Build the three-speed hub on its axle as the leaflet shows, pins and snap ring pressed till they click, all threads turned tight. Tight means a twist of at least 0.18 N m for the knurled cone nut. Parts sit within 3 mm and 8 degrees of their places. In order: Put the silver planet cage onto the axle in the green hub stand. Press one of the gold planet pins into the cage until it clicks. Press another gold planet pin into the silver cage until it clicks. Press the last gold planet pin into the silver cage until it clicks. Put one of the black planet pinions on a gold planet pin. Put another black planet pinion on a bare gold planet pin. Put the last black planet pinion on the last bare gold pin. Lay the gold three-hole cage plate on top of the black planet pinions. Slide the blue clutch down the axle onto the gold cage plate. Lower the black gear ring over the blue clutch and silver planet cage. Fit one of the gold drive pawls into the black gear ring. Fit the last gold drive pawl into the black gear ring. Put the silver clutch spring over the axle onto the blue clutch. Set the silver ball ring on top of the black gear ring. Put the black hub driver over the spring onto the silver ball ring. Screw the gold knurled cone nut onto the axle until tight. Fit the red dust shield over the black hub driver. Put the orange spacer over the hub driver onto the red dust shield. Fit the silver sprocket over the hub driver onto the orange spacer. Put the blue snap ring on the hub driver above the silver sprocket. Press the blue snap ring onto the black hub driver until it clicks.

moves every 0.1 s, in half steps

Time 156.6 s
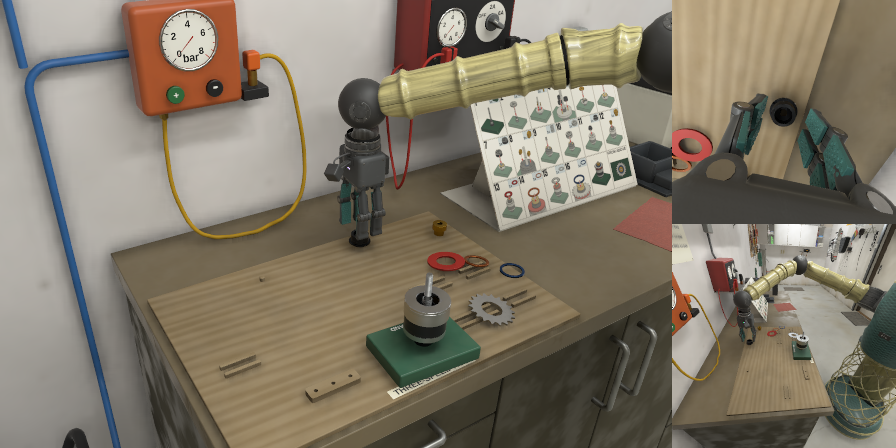C530 R512648509500600500455500590053e623560477

R499506496
R498512494
R499520496
R499524498
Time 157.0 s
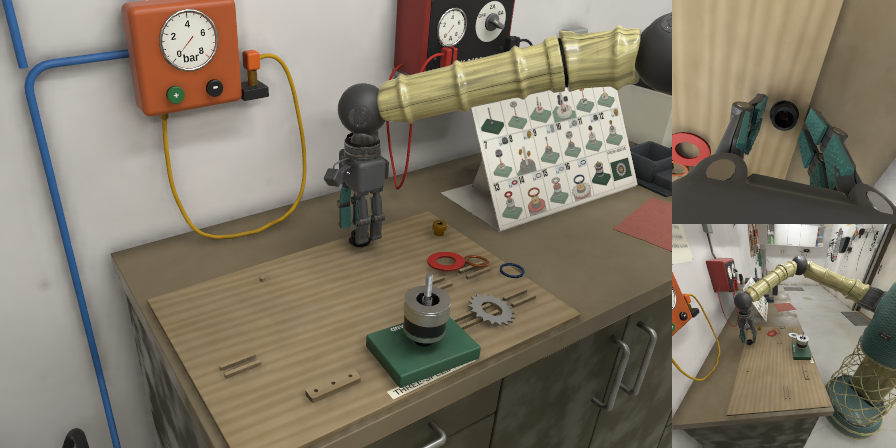C530 R512651509500600500456500590053e623560477

R499516498
hold
hold
R499498498500500500460
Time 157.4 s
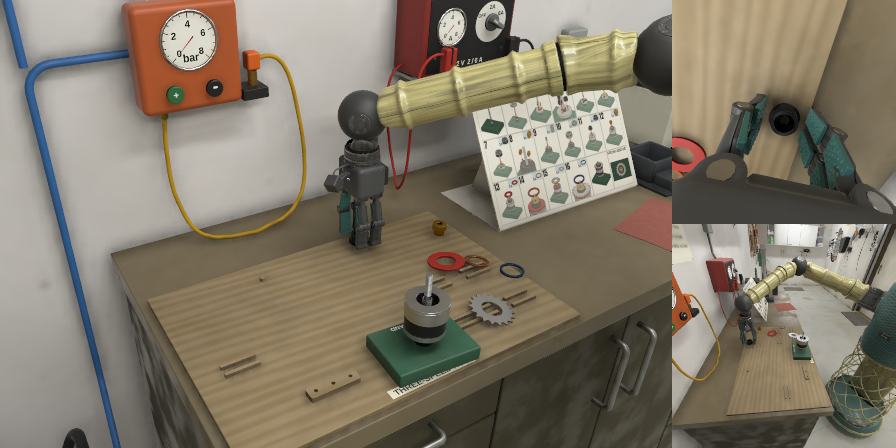C530 R512653509500600500455500590053e622561478

R500498500500500500460
R500498500500500500460
R499498498500500500461
hold
hold
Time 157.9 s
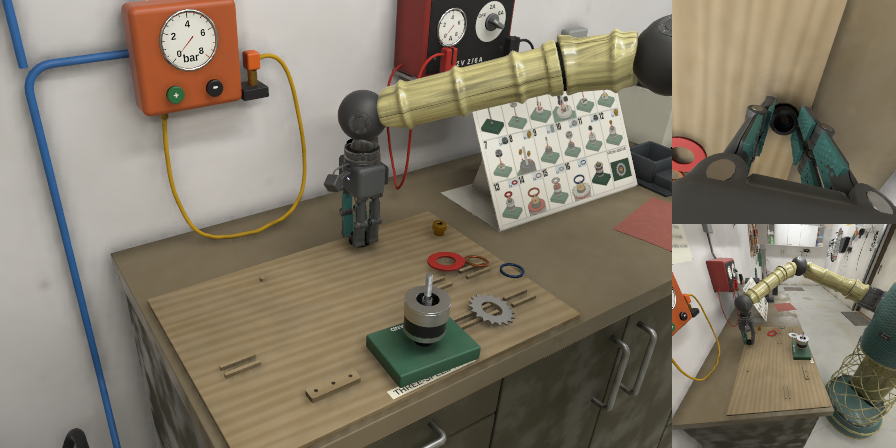C530 R512653509500600500455500590031e622561478

hold
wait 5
R503476487
R505454474
R509440448e527470493
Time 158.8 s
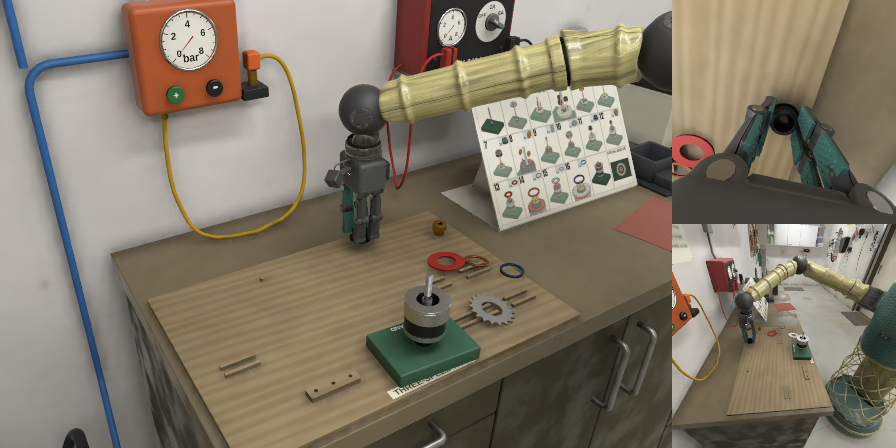C530 R512649506500600500455500590031e624558477

R513440426e533470493
R516442415e535466491
R517442410e532464489
R518442406e525464487
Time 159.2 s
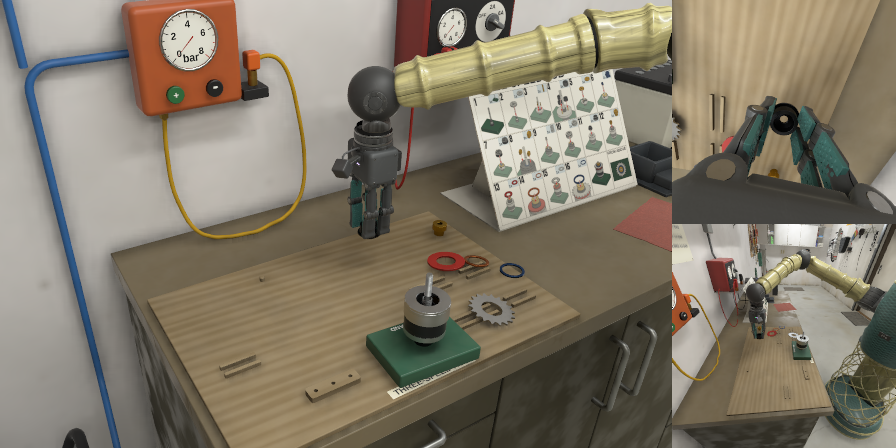C530 R515636489500600501455499590031e632551475

R518442406e525466487
R518444406e523466486
R518446406e519468487
R518448406e517468485
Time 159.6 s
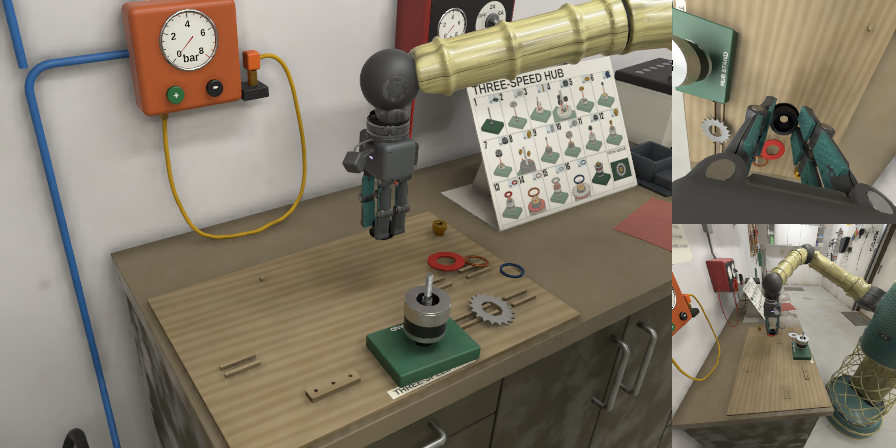C530 R519624469500600501455499590031e637543472

R518450406e512468484
R518450404e510468483
R517452402e505466482
R518464404e502468483
